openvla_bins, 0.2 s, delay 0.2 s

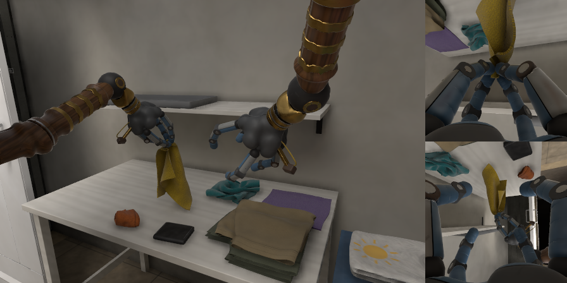R 64 38 780, -45 48 75, -85 -48 -20, 110, tips 0 -65 179, 64 0 179, 0 65 179, -65 0 179. L -171 -3 1054, 49 60 63, -86 45 25, 5, tips 0 11 179, 13 -2 180, 1 -14 180, -16 0 178. Base. Camera 545, -3 -97 -25

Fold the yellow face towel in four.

128 128 128 128 128 128 144 128 128 128 128 128 128 128 128 128 128 128 128 128 128 128 129 129 128 0 128 128 128 128 128 128 128 128 128 128 128 128 128 128 128
